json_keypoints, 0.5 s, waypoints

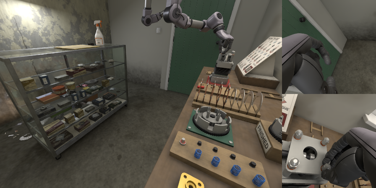R 353 -363 1032, 0 1 -100, 26 -97 -1, 5, tips 13 35 124, 21 57 125, 5 53 124, -12 43 56, -28 40 51. L 430 315 1196, 0 0 -100, -100 0 0, 13, tips 15 -27 109, 23 -66 110, 5 -43 74, -11 -40 66, -27 -37 59. Base. Camera -475 -995 1143, 29 84 -46, 94 -33 1
{"right": {"points": [353.3, -363.5, 1152.0, 350.2, -350.6, 1032.1, 356.8, -374.9, 1031.9], "thumb": [13.4, 34.8, 124.0], "index": [21.3, 57.0, 125.1], "middle": [5.0, 52.8, 124.4], "ring": [-11.8, 42.7, 55.6], "little": [-27.7, 40.0, 51.2]}, "left": {"points": [430.0, 315.3, 1316.0, 413.2, 315.1, 1196.1, 446.2, 315.3, 1196.0], "thumb": [15.3, -26.8, 108.6], "index": [22.7, -66.4, 109.7], "middle": [5.0, -43.1, 73.8], "ring": [-11.3, -40.0, 65.7], "little": [-27.0, -37.5, 59.3]}, "base": [0.0, 0.0, 0.000]}

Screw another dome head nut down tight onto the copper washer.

{"right": {"points": [356.7, -362.1, 1152.8, 361.1, -353.6, 1032.8, 351.3, -371.0, 1032.9], "thumb": [17.3, 54.7, 117.0], "index": [20.4, 47.2, 121.2], "middle": [5.0, 45.4, 120.8], "ring": [-11.5, 41.8, 56.2], "little": [-27.4, 39.6, 51.3]}, "left": {"points": [430.8, 315.5, 1316.4, 413.9, 315.2, 1196.4, 447.1, 315.3, 1196.3], "thumb": [15.5, -27.2, 108.1], "index": [22.9, -66.4, 109.7], "middle": [5.0, -43.3, 73.6], "ring": [-11.5, -40.1, 65.4], "little": [-27.1, -37.8, 58.9]}}
